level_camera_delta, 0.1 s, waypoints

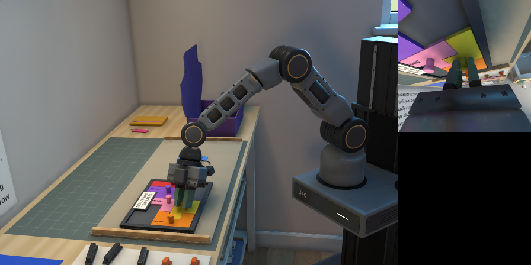R -77 588 1037, -20 90 -38, 89 0 -46, 16. Base. Camera 1451, -2 35 94, 100 6 0

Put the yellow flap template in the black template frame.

R500499501500500500510 B500500500
